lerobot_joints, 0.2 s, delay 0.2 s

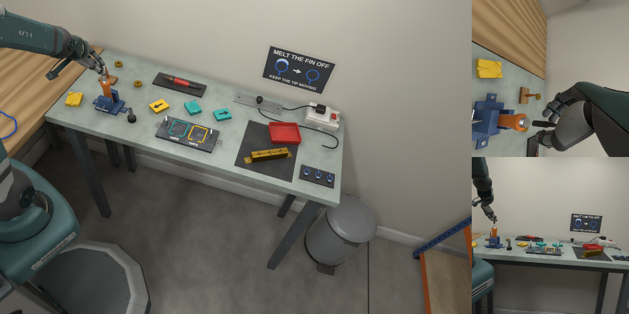R joints -30 1 128 3 -46, 493 231 172, 48 -23 -85, 42 91 0, 24, tips 15 28 125, 24 67 125, 6 67 125. Torso joints 533. Base. Camera 23 -530 860, 55 27 -79, 59 -79 14
{"j1.pos": -29.7, "j2.pos": 1.4, "j3.pos": 128.4, "j4.pos": 2.8, "j5.pos": -46.2, "grip.pos": 25, "thumb_x.pos": 15.3, "thumb_y.pos": 27.5, "thumb_z.pos": 124.7, "index_x.pos": 23.5, "index_y.pos": 66.7, "index_z.pos": 125.3, "middle_x.pos": 6.3, "middle_y.pos": 66.6, "middle_z.pos": 125.3, "t1.pos": 532.8, "forward.pos": 0.0, "left.pos": 0.0, "turn_left.pos": 0.0}

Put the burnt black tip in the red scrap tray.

{"j1.pos": -29.7, "j2.pos": 1.9, "j3.pos": 128.8, "j4.pos": 1.9, "j5.pos": -46.0, "grip.pos": 7, "thumb_x.pos": 15.4, "thumb_y.pos": 36.4, "thumb_z.pos": 124.8, "index_x.pos": 23.5, "index_y.pos": 58.4, "index_z.pos": 125.3, "middle_x.pos": 6.3, "middle_y.pos": 57.8, "middle_z.pos": 125.3, "t1.pos": 532.8, "forward.pos": 0.0, "left.pos": 0.0, "turn_left.pos": 0.0}
